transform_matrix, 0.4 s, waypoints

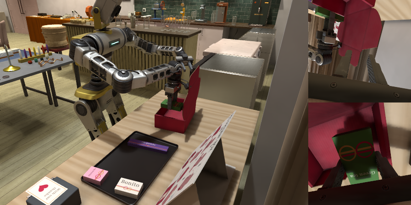R 477 -58 902, -2 0 -100, -8 -100 0, 60. L 485 221 1016, 50 -82 -28, 85 52 0, 33. Base. Camera 784 -1081 1445, -33 83 -45, 93 38 0
right matrix: 0.996 -0.081 -0.024 0.477 -0.081 -0.997 0.004 -0.058 -0.025 -0.002 -1.000 0.902; gripper: 0.060
left matrix: -0.152 0.852 0.500 0.485 0.240 0.523 -0.818 0.221 -0.959 -0.004 -0.284 1.016; gripper: 0.033
base: 0.000 0.000 0.000

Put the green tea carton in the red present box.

right matrix: 1.000 -0.009 -0.023 0.490 -0.009 -1.000 0.000 0.045 -0.023 0.000 -1.000 0.891; gripper: 0.058
left matrix: -0.149 0.853 0.500 0.485 0.240 0.522 -0.819 0.221 -0.959 -0.002 -0.283 1.016
